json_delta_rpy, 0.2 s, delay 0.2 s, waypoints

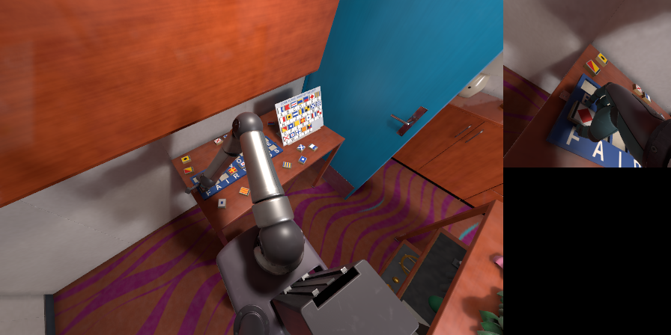R 578 121 33, 0 0 -100, 99 14 0, 27, tips 15 18 124, 15 75 125, 6 45 62, -10 43 56, -22 42 51. Base. Camera 8 118 901, 52 -29 -81, -48 -88 0

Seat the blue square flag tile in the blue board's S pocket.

{"arm": {"position": {"x": -13.6, "y": -3.9, "z": 30.0}, "rotation": {"roll": -0.4, "pitch": 0.1, "yaw": 0.0}, "grip": 0.58, "thumb": {"thumb_x": 0.0, "thumb_y": -19.7, "thumb_z": 0.0}, "index": {"index_x": -0.1, "index_y": 20.4, "index_z": 0.2}, "middle": {"middle_x": 0.0, "middle_y": -1.3, "middle_z": 9.4}, "ring": {"ring_x": 0.1, "ring_y": -2.5, "ring_z": 6.5}, "little": {"little_x": 0.4, "little_y": -2.1, "little_z": 6.1}}}
